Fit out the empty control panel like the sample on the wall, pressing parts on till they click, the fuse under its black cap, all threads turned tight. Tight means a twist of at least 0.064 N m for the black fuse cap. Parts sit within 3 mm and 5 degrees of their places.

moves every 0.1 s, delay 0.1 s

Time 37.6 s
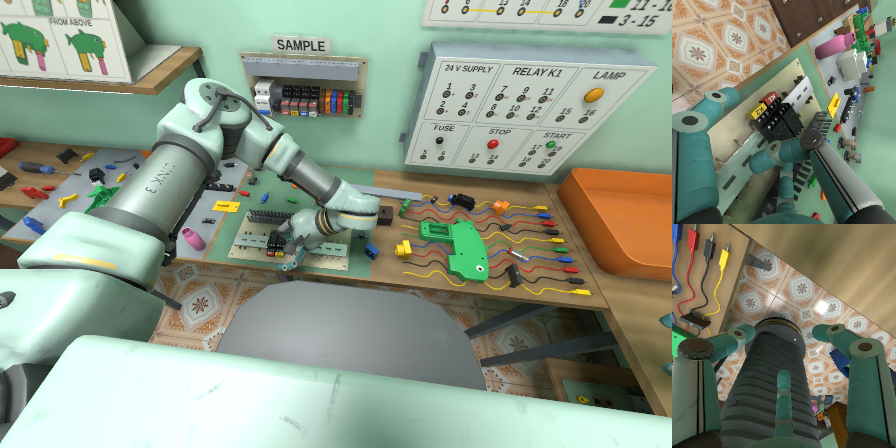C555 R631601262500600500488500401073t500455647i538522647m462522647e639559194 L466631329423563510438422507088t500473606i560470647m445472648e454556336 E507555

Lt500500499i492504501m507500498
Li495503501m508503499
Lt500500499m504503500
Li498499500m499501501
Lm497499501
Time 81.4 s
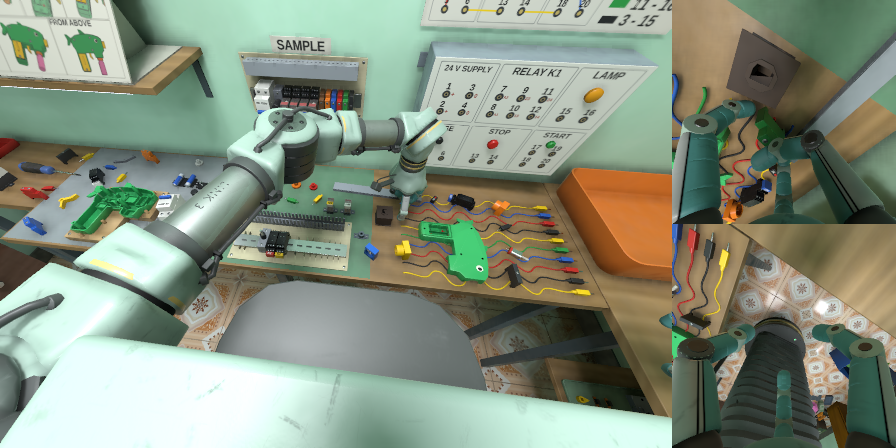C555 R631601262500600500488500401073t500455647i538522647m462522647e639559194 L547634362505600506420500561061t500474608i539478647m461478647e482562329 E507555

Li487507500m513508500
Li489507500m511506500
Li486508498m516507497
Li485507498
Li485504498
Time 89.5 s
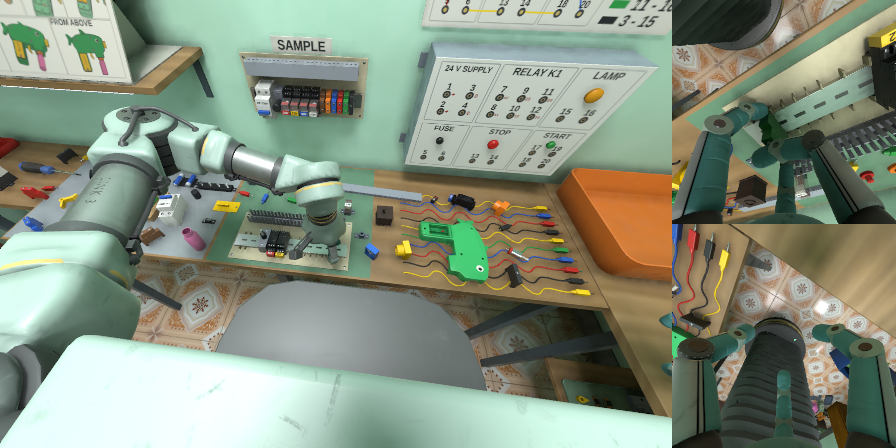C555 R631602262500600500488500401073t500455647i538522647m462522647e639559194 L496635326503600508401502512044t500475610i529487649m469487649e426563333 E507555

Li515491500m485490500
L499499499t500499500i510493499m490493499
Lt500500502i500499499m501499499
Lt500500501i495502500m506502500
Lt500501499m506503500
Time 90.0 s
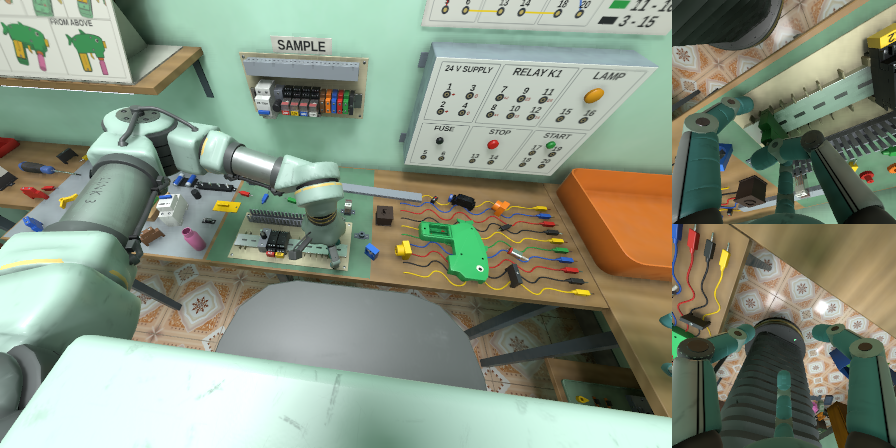C555 R631602262500600500488500401073t500455647i538522647m462522647e639559194 L496635326503600508401502512065t500474609i542478648m457479649e426563333 E507555

Lt500501498i496502500
Lt500501497
Lt500502497m501501500
Lt500503498
Lt500504498
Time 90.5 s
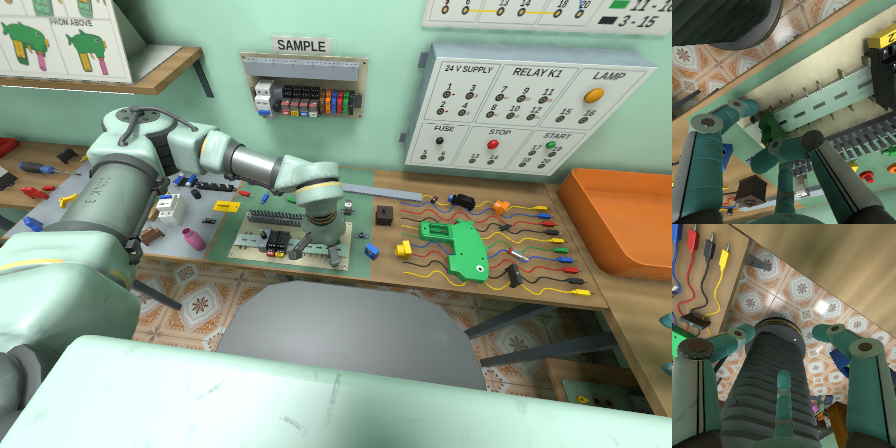C555 R631602262500600500488500401073t500455647i538522647m462522647e639559194 L496635326503600508401502512056t500476603i538481648m462481649e426563333 E507555

Lt500503497
Lt500499501
L499497499t500497504i500499499m500498499
L499489499t500496506i500498499m500498498
L499479499t500497505m500497498
L499467500
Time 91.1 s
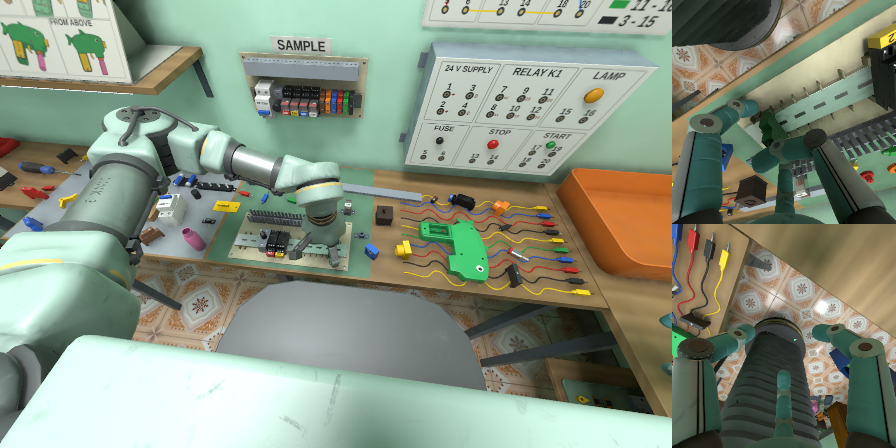C555 R631602262500600500488500401073t500455647i538522647m462522647e639559194 L496633326503600508401502512057t500475607i537480648m463480648e426561333 E507555

L499459499t500500502i500499499
L499456499t500500501
L499459499
L499466499
L499474499
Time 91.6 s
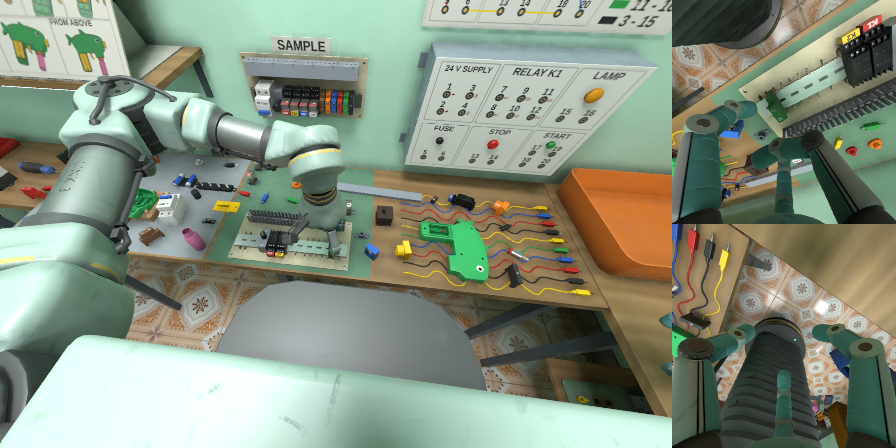C555 R631602262500600500488500401073t500455647i538522647m462522647e639559194 L496617326503600509401502512059t500474610i537479647m463479647e425552333 E507555

L499485499
hold
L499498500
hold
hold
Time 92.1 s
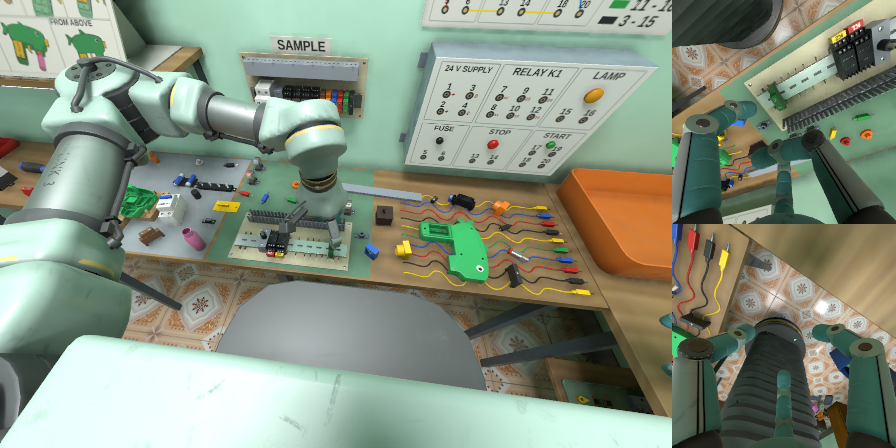C555 R631602262500600500488500401073t500455647i538522647m462522647e639559194 L496611326503600508401502512059t500474610i537478647m463479647e425548332 E507555

B500501500
B500507500
B500517500
L496499499500500500500 B500529500
B500540500
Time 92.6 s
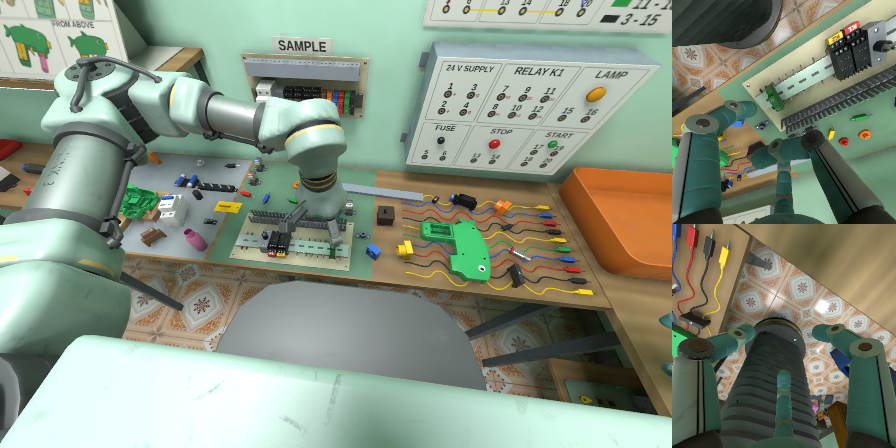C554 R630602262499600500488500401073t500455647i538522647m462522647e635559195 L495611326502600508401501512059t500474610i537478647m463479647e420548333 E507555

B500550500
B500558500
L500499499 B500564500
B499567500
B499569500
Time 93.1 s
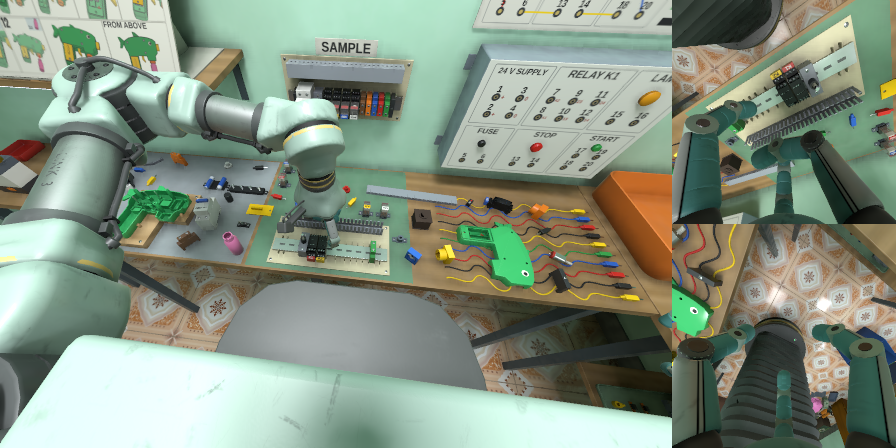C555 R631601262500600500488500401073t500455647i538522647m462522647e636559195 L495611326502600508401501512059t500474610i537478647m463479647e421547333 E507555

B500569501
B500566501
B500561500
B500554500
B500545500
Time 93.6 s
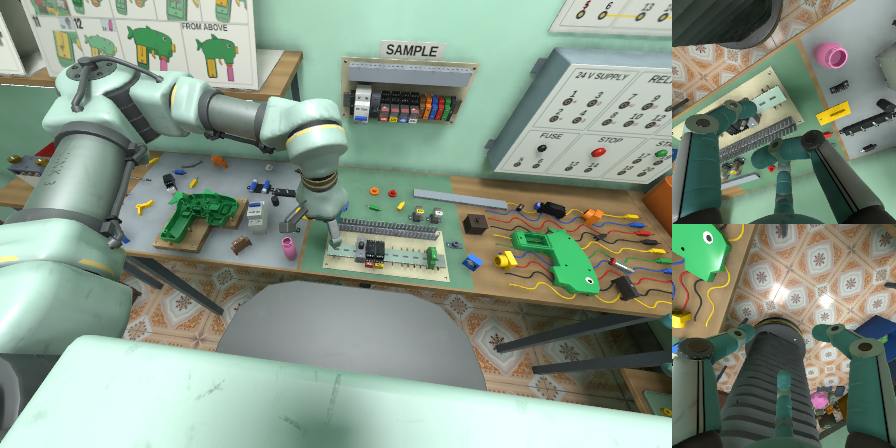C555 R632601262500600500488500401073t500455647i538522647m462522647e638559194 L496611326503600508401502512059t500474610i537478647m463479647e424547333 E507555

B500535500
B500524500
B500512500
hold
hold
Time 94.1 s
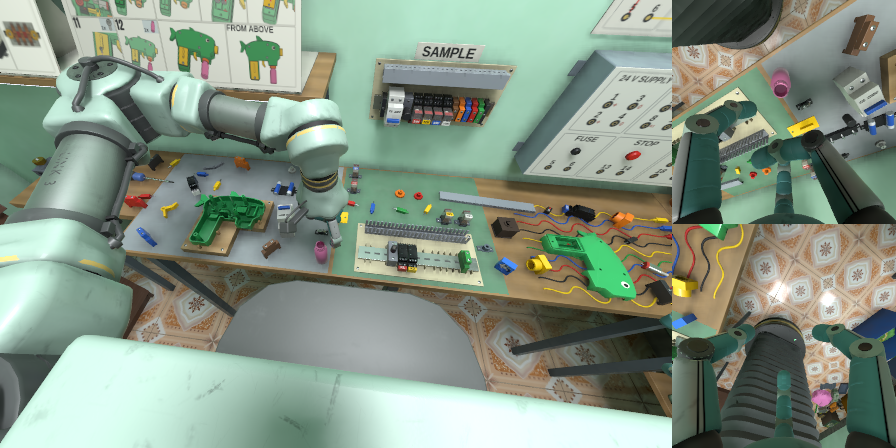C555 R632601262500600500488500401073t500455647i538522647m462522647e641559194 L497611326503600508401502512059t500474610i537478647m463479647e427547332 E507555

hold
hold
hold
hold
hold
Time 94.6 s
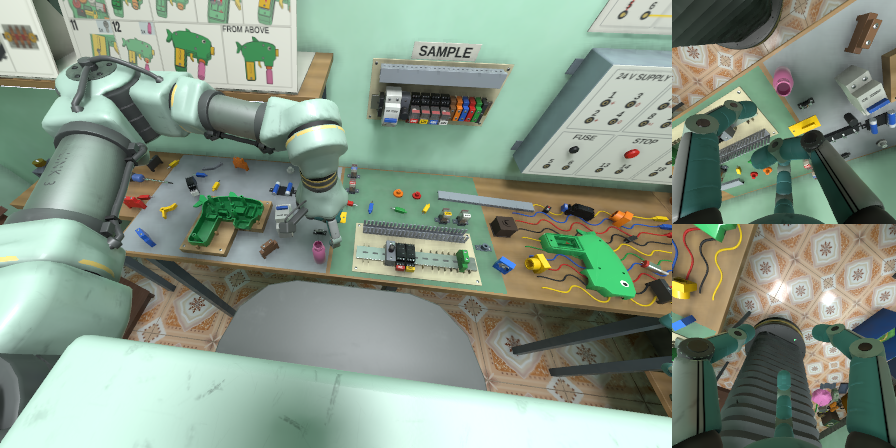C555 R631602262500600500488500401073t500455647i538522647m462522647e639559194 L496611326502600508401501512059t500474610i537478647m463479647e425547332 E507555

hold
hold
hold
hold
L497499502501508501500
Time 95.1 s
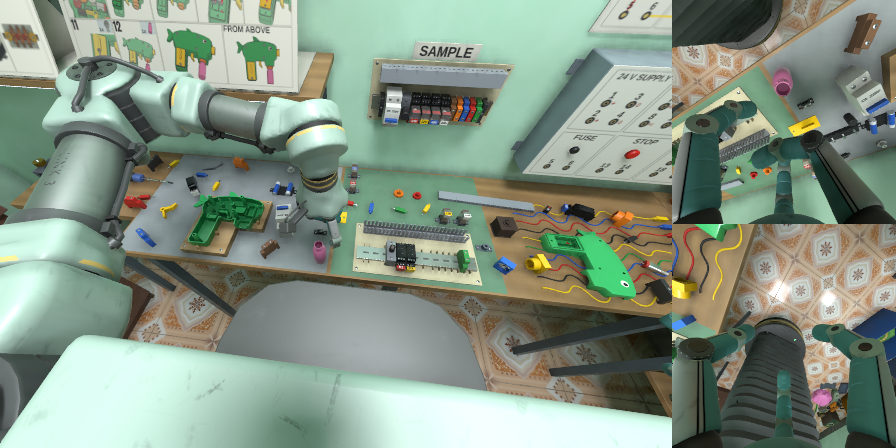C555 R631602262500600500488500401073t500455647i538522647m462522647e639559194 L496611326502600508401501512059t500474610i537478647m463479647e425547332 E507555

L496499506502518502500
L494500511503531505500
L492500514503541506500
L490500516503549508500
L490499517503554509500
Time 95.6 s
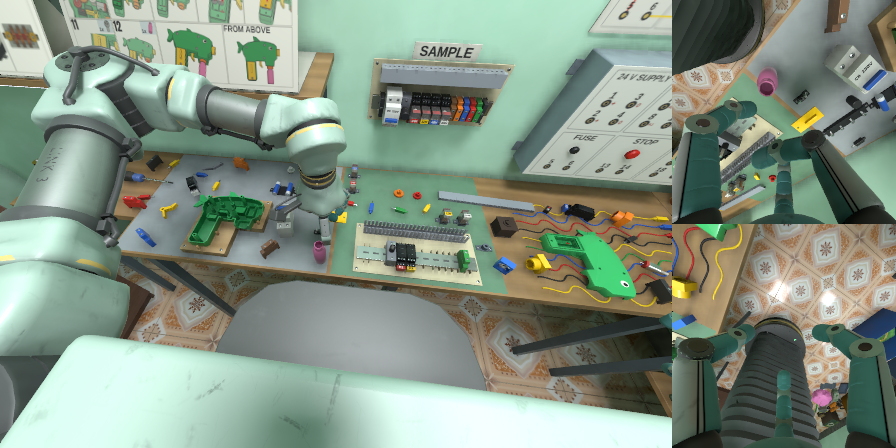C555 R631602262500600500488500401073t500455647i538522647m462522647e639559194 L494611330500599511414495550059t500474610i537478647m463479647e424542332 E507555

L490499517503556510500
L491499516503557511500
L491500515502557512500
L491500515501557513500e506477496
L491499514501557513500
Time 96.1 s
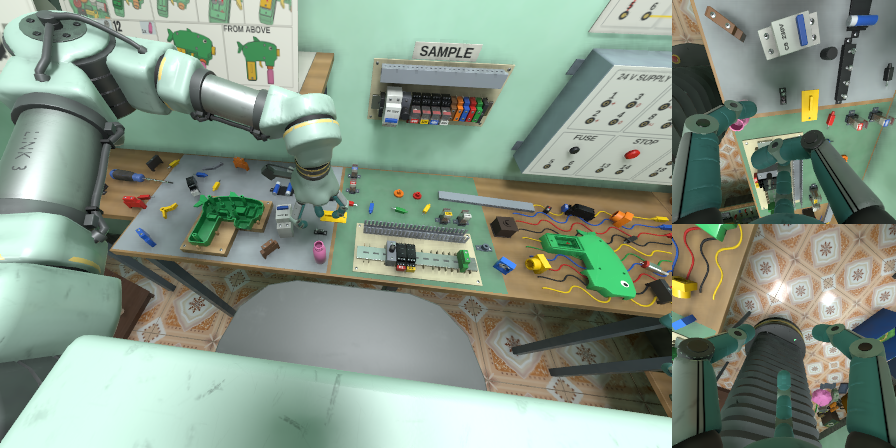C555 R631602262500600500488500401073t500455647i538522647m462522647e639559194 L490612338495598517484483597059t500474610i537478647m463479647e425533330 E507555

L492499514501557513500
L492498514500557514500
L492499514499557515500
L492499514499556516500
L492500513499556516500
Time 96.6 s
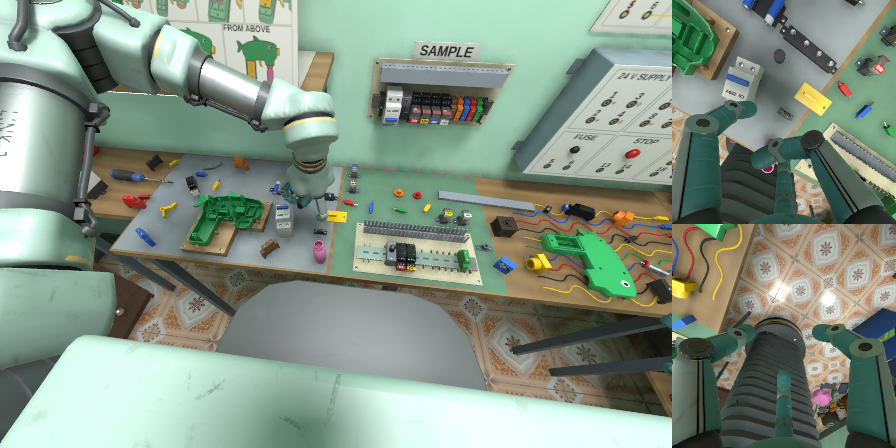C555 R631601262500600500488500401073t500455647i538522647m462522647e639559194 L486611345491597522569490572059t500474610i537478647m463479647e428524328 E507555

L492500513498556517500
L491501513497556517500
L491501514497556518500
L491502515497555518500
L491504515497555519500e507495500
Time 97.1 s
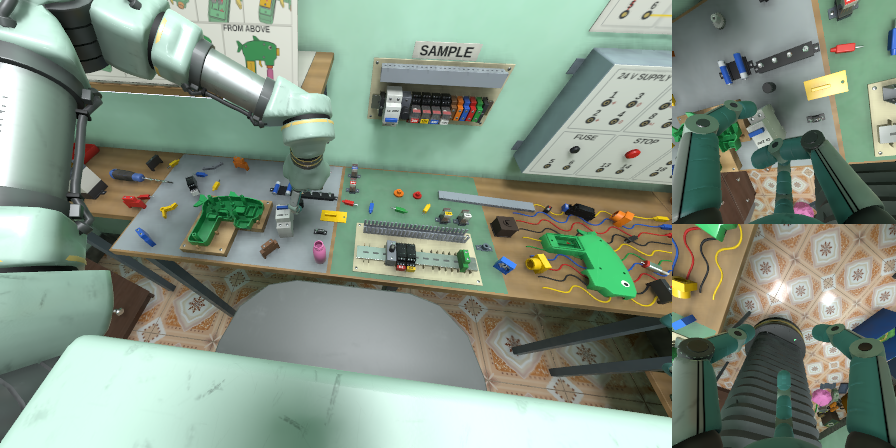C555 R631601262500600500488500401073t500455647i538522647m462522647e639559194 L483612351488595527599512502059t500474610i537478647m463479647e430520327 E507555

L490508513496554519500e501505503
L490515510496551518500e497514506
L490521507495546516500e493523508
L492525504495537512500e493526508
L493525501495528509500e493529508
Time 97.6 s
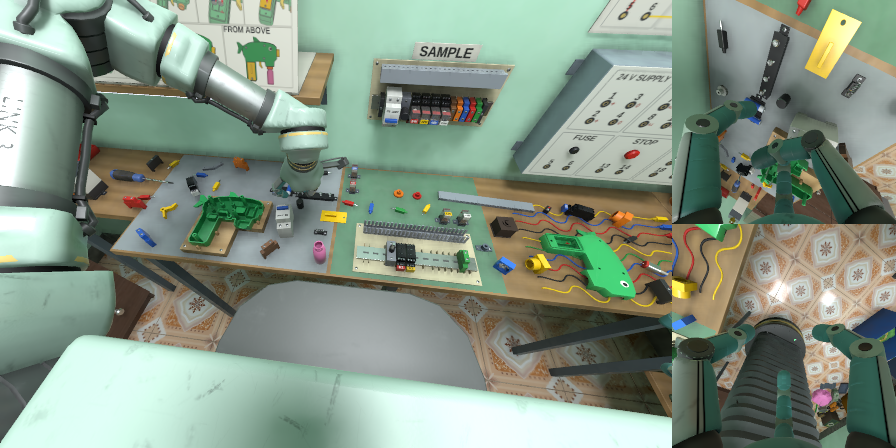C555 R631602262500600500488500401073t500455647i538522647m462522647e639559194 L479618357486593533563534430059t500474610i537478647m463479647e431522328 E507555

L495522500496518505500e495523506
L496516499497511503500e497516504
L498509500
hold
hold
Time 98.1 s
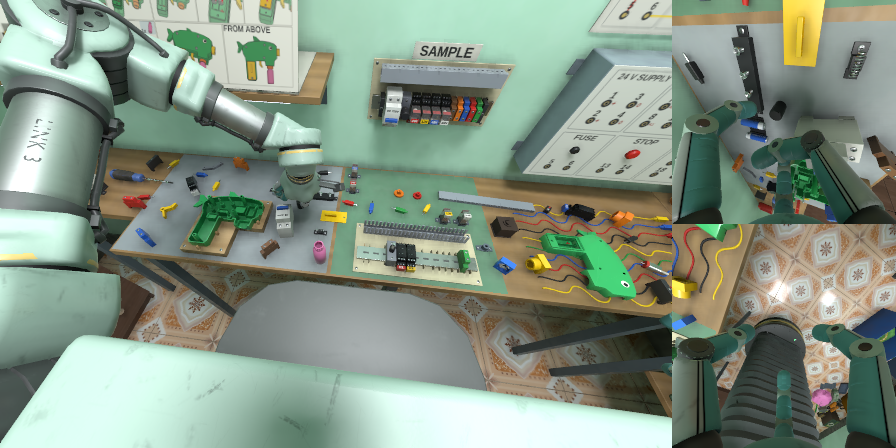C555 R631601262500600500488500401073t500455647i538522647m462522647e639559194 L478627358487594531537534413059t500474610i537478647m463479647e428531330 E507555

L499499499
hold
hold
hold
Li491506500m510505500
Li487507500m513507500
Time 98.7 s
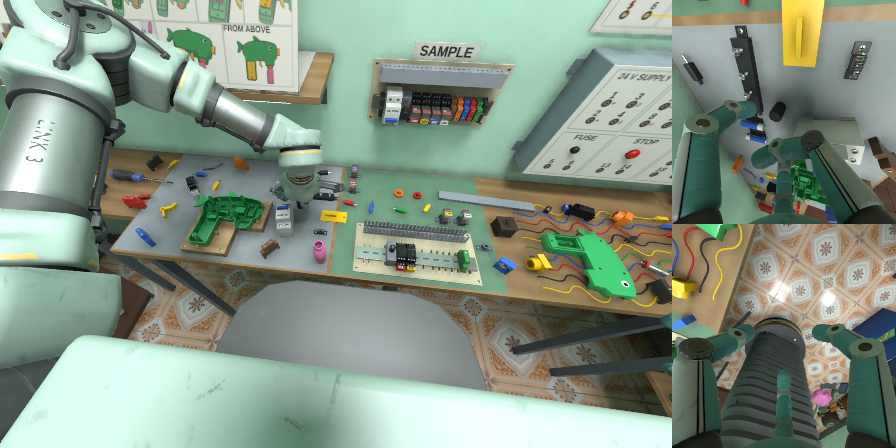C555 R631601262500600500488500401073t500455647i538522647m462522647e639559194 L478627358487594531537534414057t500474610i536479647m464479647e428531330 E507555

hold
hold
hold
Li499501500
hold
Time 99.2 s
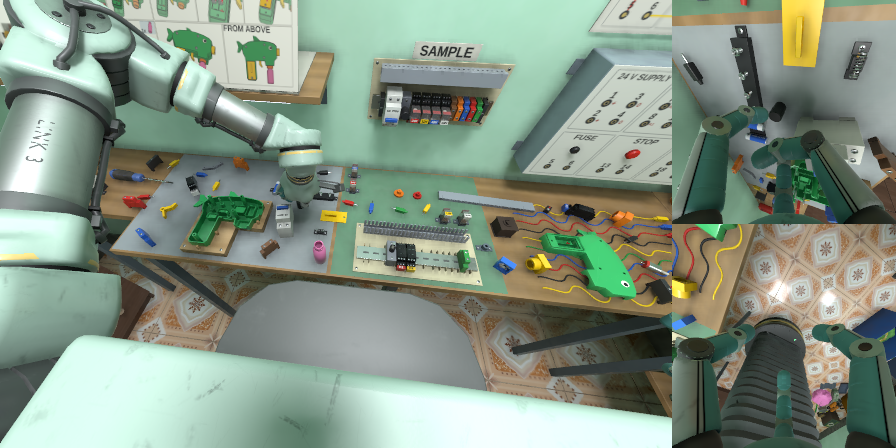C555 R631601262500600500488500401073t500455647i538522647m462522647e639559194 L478627358487594531537534414039t500474610i524486646m476486647e428531330 E507555

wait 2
L498509503
L497519507501499500500
L496525508
L496521507
L497513504
hold
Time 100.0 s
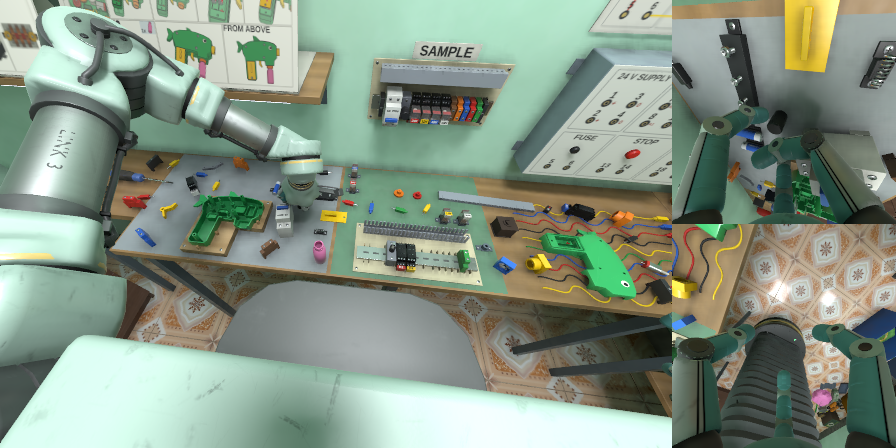C555 R631601262500600500488500401073t500455647i538522647m462522647e639559194 L477635361486594532538534414039t500474610i524486647m476486647e429538332 E507555

hold
hold
hold
Li491505500m508505500
Li491505502m509505502
Li491505502m509505502
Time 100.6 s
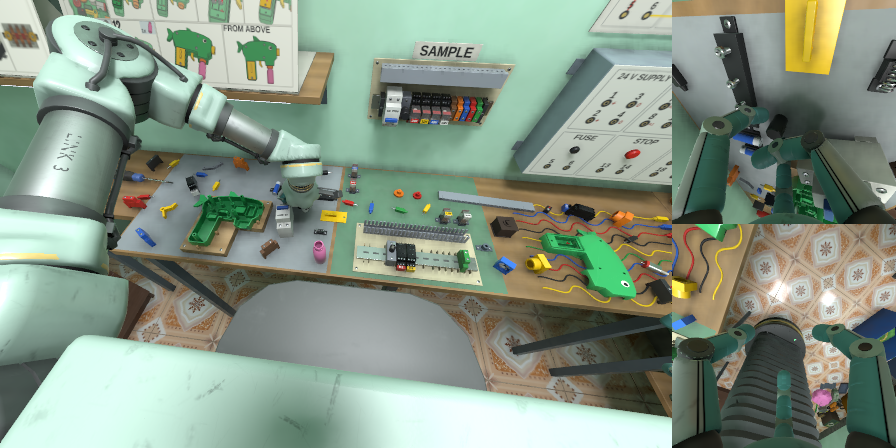C555 R631601262500600500488500401073t500455647i538522647m462522647e639559194 L477636361486594532538535414034t500474610i521488647m479487647e429538332 E507555

Li490506500m510506500
Li490506498m510506498
Li487507497m513508497
Li486507496m515507496
Li485505495m515506495
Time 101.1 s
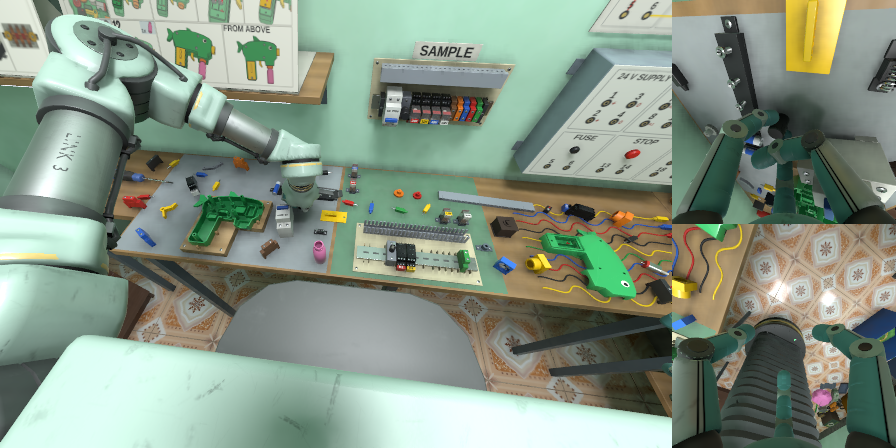C555 R631601262500600500488500401073t500455647i538522647m462522647e639559194 L477636361486594532538535414023t500474610i515494650m485494650e429538332 E507555

Lm515504494
Li485503494
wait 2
L499493498
L500484497
L505470492500501500500
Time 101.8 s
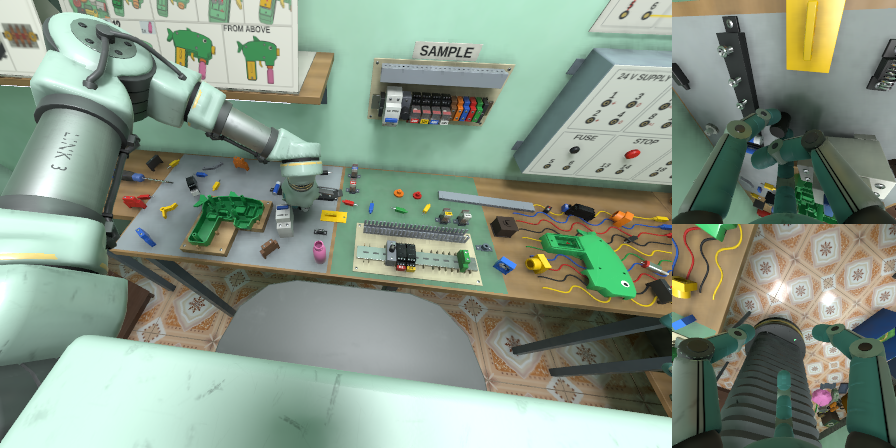C555 R631601262500600500488500401073t500455647i538522647m462522647e639559194 L477634361486594532538535414022t500474610i514496650m485495650e429536332 E507555

L512461486500504500500
L526462476499510500500
L538470471498517500500
L546479467497523500500
L547483467497526500500
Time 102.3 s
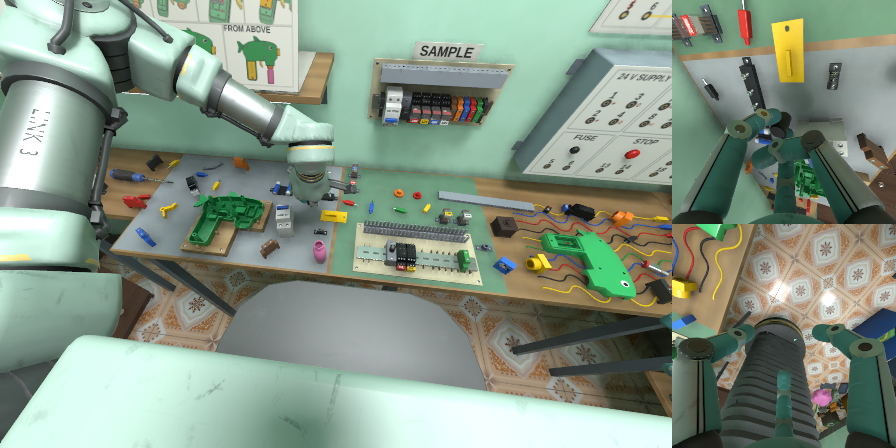C555 R631601262500600500488500401073t500455647i538522647m462522647e639559194 L487620353491594532525534409022t500474610i514496650m485495650e433527330 E507555

L547485466497528499500
L546486466498529499500
L545486466499529499500
L546487465500530499500
L547486465500529498500
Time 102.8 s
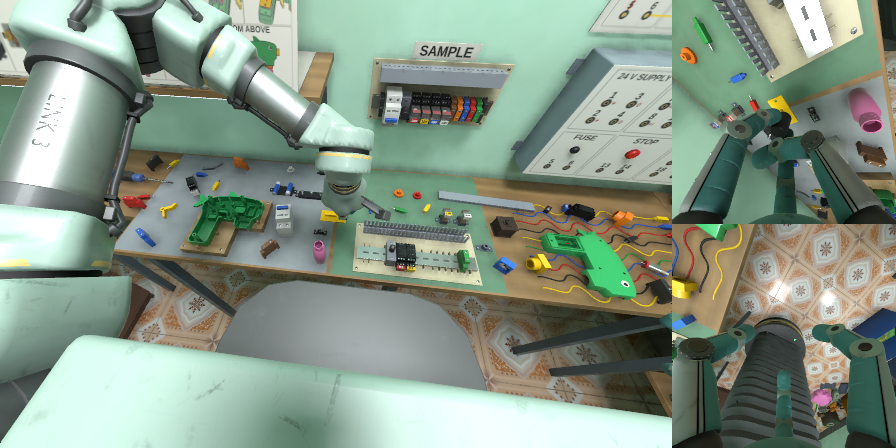C555 R631601262500600500488500401073t500455647i538522647m462522647e639559194 L511614336507595530479531407022t500474610i514496650m485495650e448520329 E507555

L547487465501528498500
L546487466502526498500
L543491468502523498500
L533503475502516499500
L521515483501510499500
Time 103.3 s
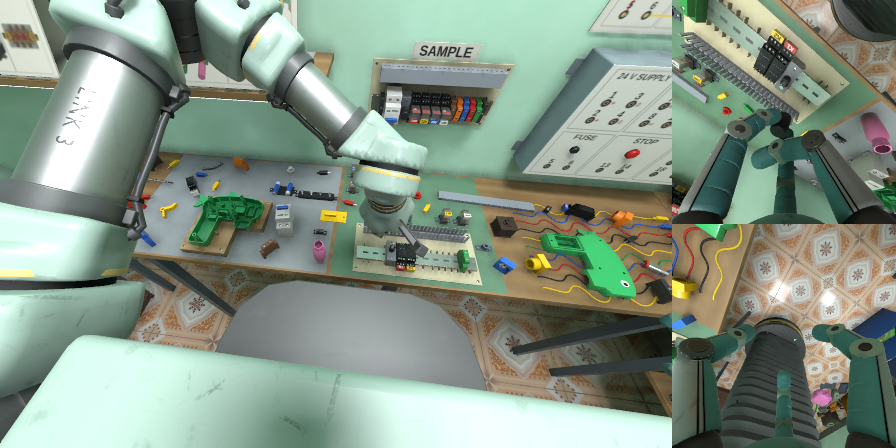C555 R631601262500600500488500401073t500455647i538522647m462522647e639559194 L530609323519594528448533421022t500474610i514496650m485495650e461518327 E507555

L509520491
L502518497
L498511499
hold
hold
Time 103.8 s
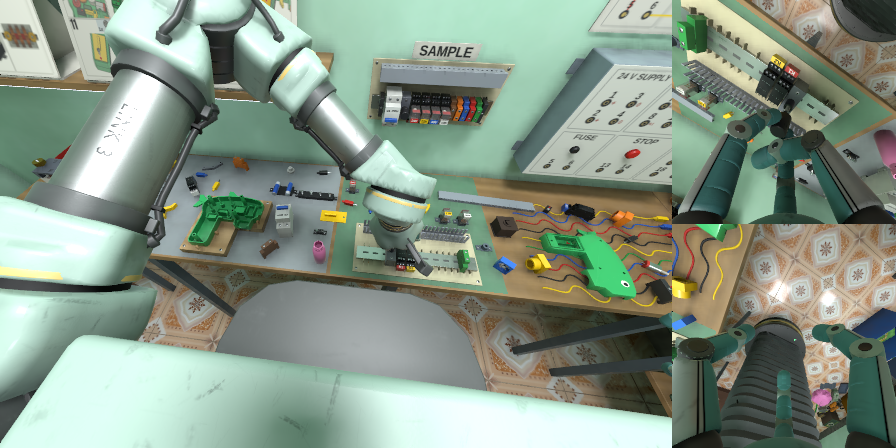C555 R631601262500600500488500401073t500455647i538522647m462522647e639559194 L534617320521594527444534424022t500474610i514496650m485495650e468523328 E507555

hold
hold
hold
L500499501501501500500
L501499501502501500500
hold
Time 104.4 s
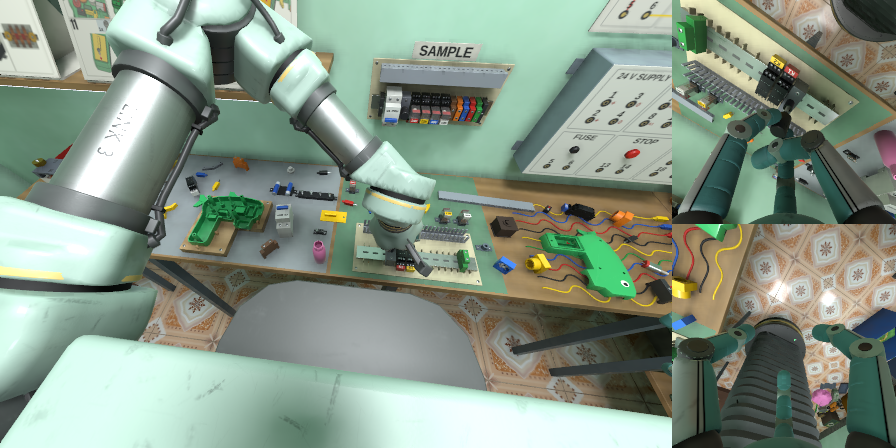C555 R631601262500600500488500401073t500455647i538522647m462522647e639559194 L534617320521594528443535425022t500474610i514496650m485495650e468523328 E507555

hold
L499501500
L498503500
L498507499
L499509499
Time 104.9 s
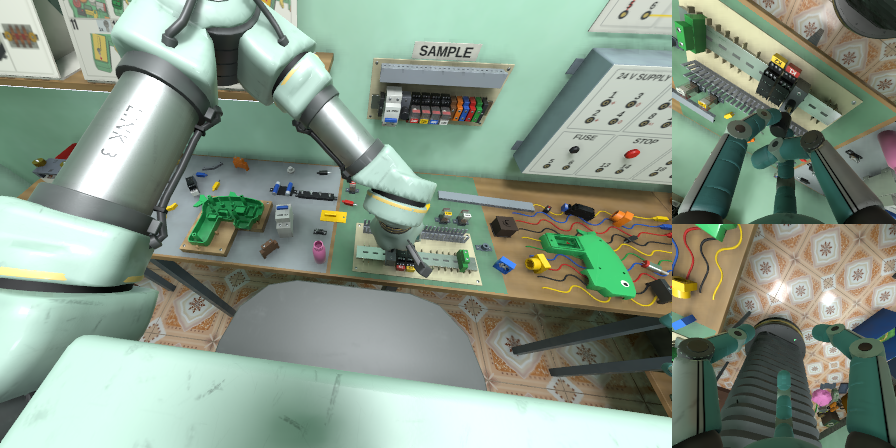C555 R631601262500600500488500401073t500455647i538522647m462522647e639559194 L535618321521594528443535426022t500474610i514496650m485495650e469523328 E507555

L499510499
L499509499
L499507499
L499506499
L499504499
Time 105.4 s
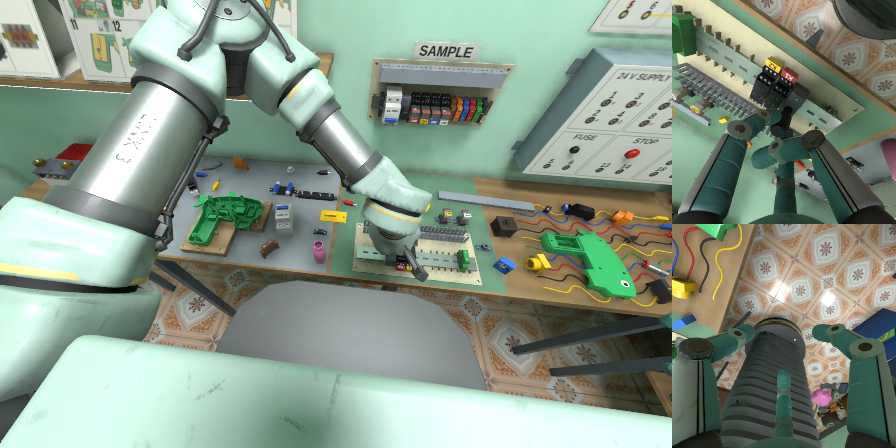C555 R631601262500600500488500401073t500455647i538522647m462522647e639559194 L535623321521594528443535426022t500474610i514496650m485495650e470527329 E507555

L499503499
L499501499
hold
hold
Li505496500m494496500
Li509495499m490494500
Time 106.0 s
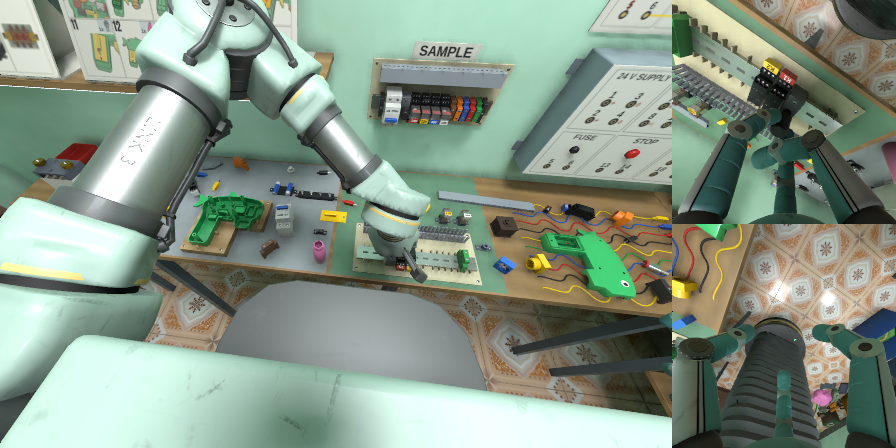C555 R631601262500600500488500401073t500455647i538522647m462522647e639559194 L535624321521594528443535426023t500474610i515496650m484495650e470528329 E507555

Li509495499m491495499
Li510494500m489494500
Li506494500m496496499
L499499499i502495499m499496498
Li500497498
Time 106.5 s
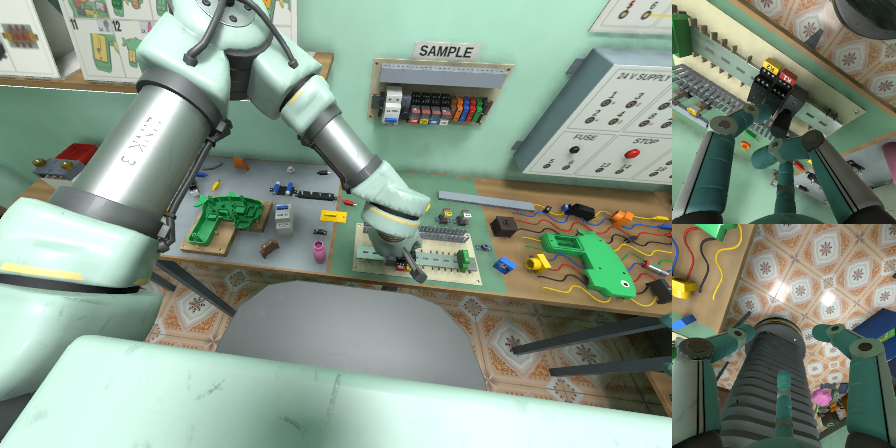C555 R631601262500600500488500401073t500455647i538522647m462522647e639559194 L535624321521594528443535426040t500474610i526488649m474488649e470528329 E507555

Lm501498498
Li500499499
hold
hold
L499487499
L499476499499497499500
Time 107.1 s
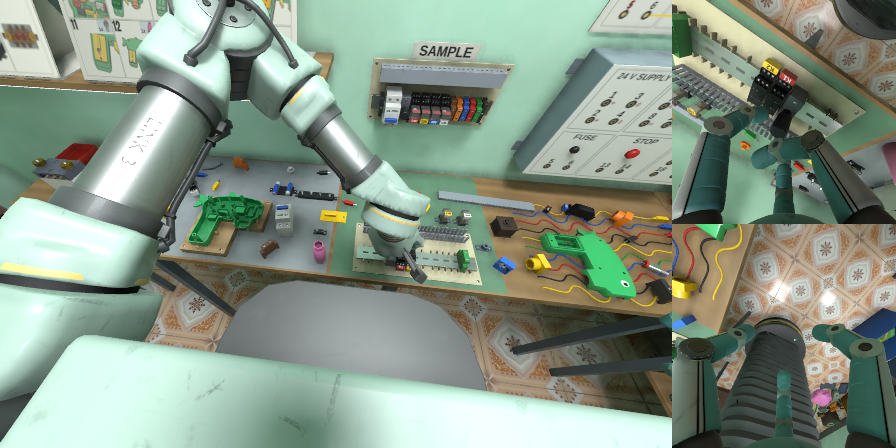C555 R631601262500600500488500401073t500455647i538522647m462522647e639559194 L535623320521594528443535426040t500474610i525486647m475486647e470528329 E507555

L498472500496483496500
L497478500491467492500
L497486501487453489500
L498491501486446488500
L498495500486443488500
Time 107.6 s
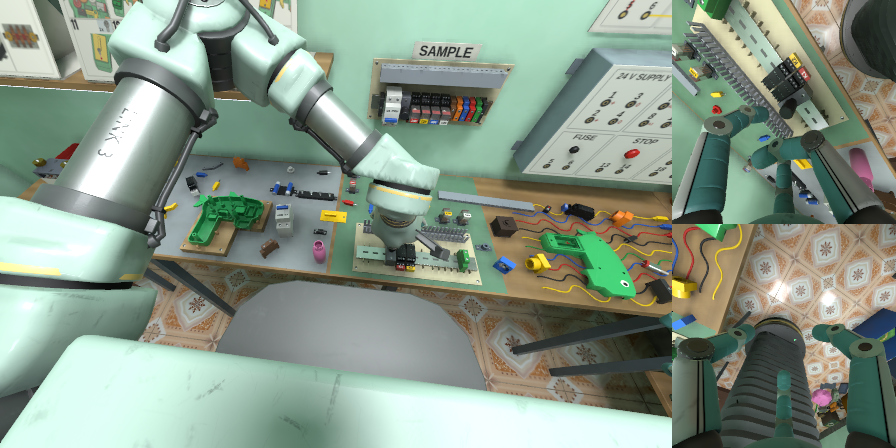C555 R631601262500600500488500401073t500455647i538522647m462522647e639559194 L534614321519595525492527404040t500474610i525486647m475486647e465527330 E507555

L499496499486443489500
L499497499486442489500
L499497499487442490500
L499498499488442490500
L500498500489442491500
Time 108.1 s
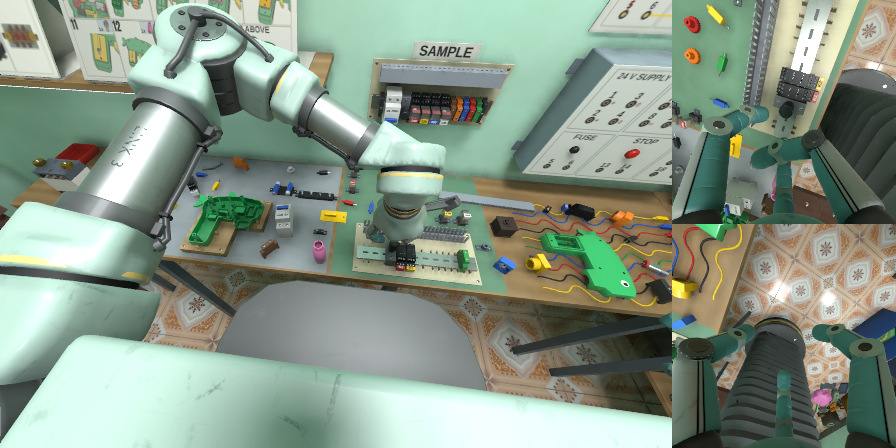C555 R631601262500600500488500401073t500455647i538522647m462522647e639559194 L534614321514597520574503433040t500474610i525486647m475486647e462537333 E507555

L500499500489441491500
L500498500489441492500
L499499499489441493500
L500498499490441494500
L500499499491440495500
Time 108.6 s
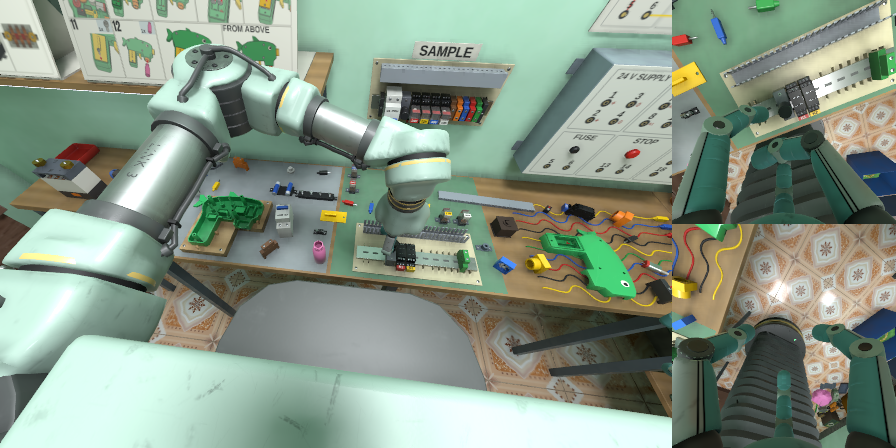C555 R631601262500600500488500401073t500455647i538522647m462522647e639559194 L534613321510599514597487519040t500474610i525486647m475486647e462546334 E507555

L501499500491440495500
L500500500492440496500e503524501
L500500500492440497500
L500499500493440497500
L501499500493440498500
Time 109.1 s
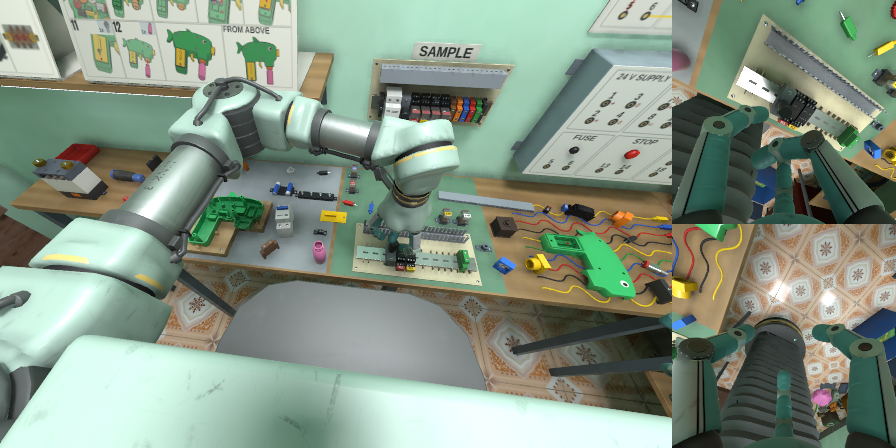C555 R631602262500600500488500401073t500455647i538522647m462522647e639559194 L535614321506600508541490591040t500474610i525486647m475486647e463556334 E507555

L501499499494440499500
L501500499494440500500
L500501500495443500500
L500501501496446500500e505521497
L500500501497454500500
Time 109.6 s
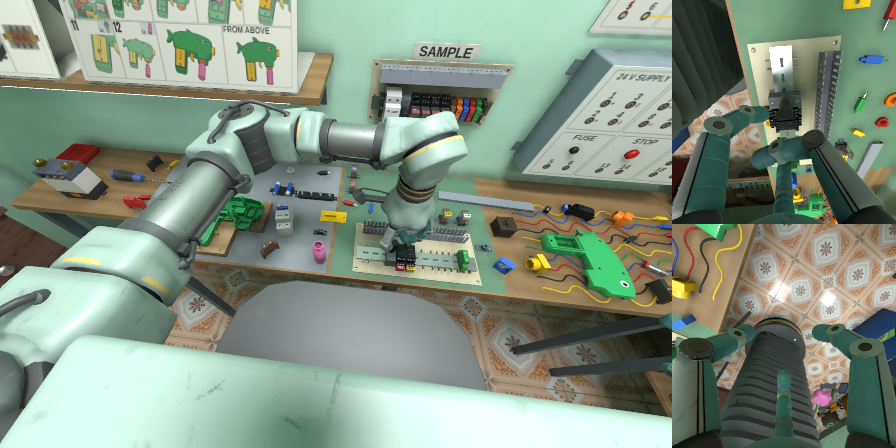C555 R631602262500600500488500401073t500455647i538522647m462522647e639559194 L535615321502600502453499588040t500474610i525486647m475486647e465564334 E507555

L501499501497462501500
L500499501498472501500
L500500500499481501500
L499500500500490500500
L499499499500496500500
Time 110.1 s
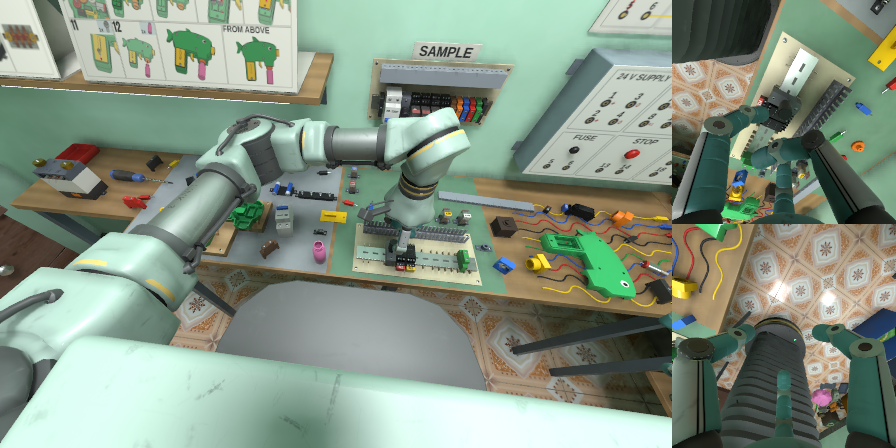C555 R631602262500600500488500401073t500455647i538522647m462522647e639559194 L536615322500600500421500562040t500474610i525486647m475486647e467568333 E507555

hold
hold
hold
Lt500503507i496502500m503502500
Lt500517524
Lt500524528
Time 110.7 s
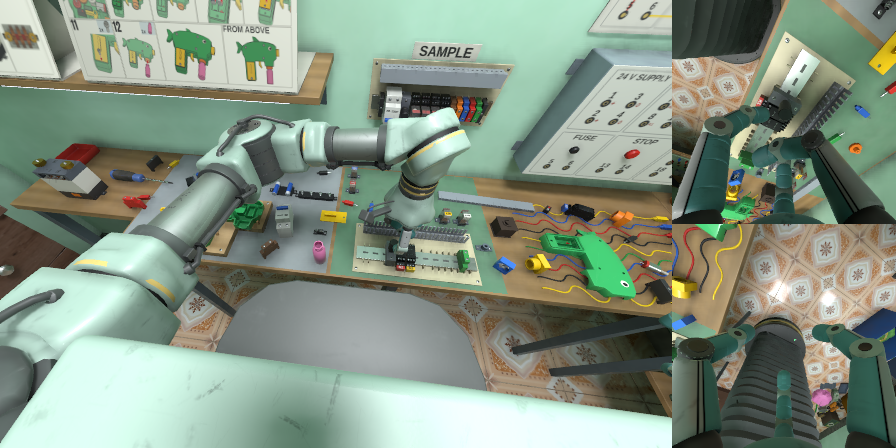C555 R631602262500600500488500401073t500455647i538522647m462522647e639559194 L536615322500600500420500560034t500478618i523487647m477487647e467569333 E507555

Lt500521519
Lt500522512
Lt500522509
Lt500520506
Lt500513501
